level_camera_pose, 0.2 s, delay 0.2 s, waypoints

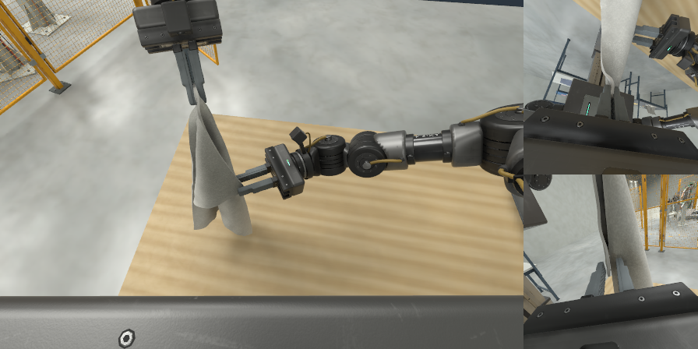R -43 473 270, -94 3 -35, -35 0 94, 20. L -99 269 309, 18 71 -68, 97 0 26, 3. Base. Head 0 58. Camera 821, 0 85 53, 100 0 0
R489618317406503465465500594020 L475567327518571432597500526003 B500500500 E500500

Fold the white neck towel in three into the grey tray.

R489618317406503465465500594023 L475567327518571432597500526000 E500498
